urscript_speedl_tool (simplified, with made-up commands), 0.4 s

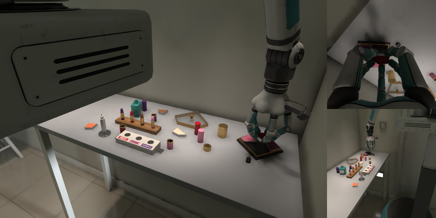R 313 373 542, 0 100 0, -86 0 52, 33, tips 0 -26 146, 23 -8 146, 15 21 146, -13 18 145, -24 -8 146. Base. Camera 454, -1 46 89, 100 1 0

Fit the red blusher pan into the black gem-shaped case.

speedl(in_tool([0.000, 0.000, 0.055, 0.00, 0.00, -0.04]), a=5)
rq_move(208)
set_thumb([0.000, 0.000, 0.000])
set_index([0.000, 0.000, 0.000])
set_middle([0.000, 0.000, 0.000])
set_ring([0.000, 0.000, 0.000])
set_little([0.000, 0.000, 0.000])
set_base([0.000, 0.000, 0.000])
